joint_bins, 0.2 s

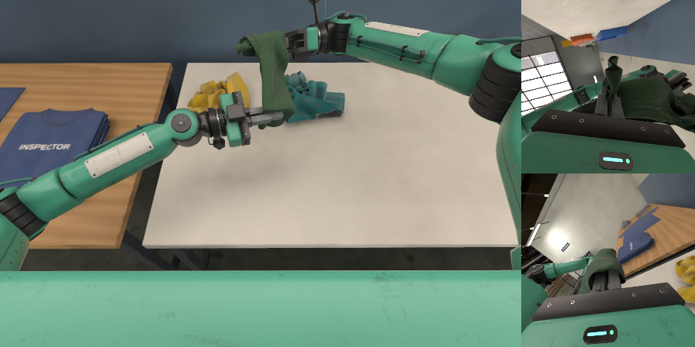R joints 86 24 -103 59 10 69 106, 707 -4 320, -22 98 0, 83 19 -53, 4. L joints 44 37 -62 110 119 -17 97, 551 -38 253, 23 -97 0, 91 22 36, 4. Torso joints 687. Base. Head 0 57. Camera 126 0 664, 54 0 -84, 0 -100 0

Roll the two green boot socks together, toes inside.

133 136 129 144 128 120 131 0 116 121 141 117 130 116 89 0 128 128 128 128 128 128
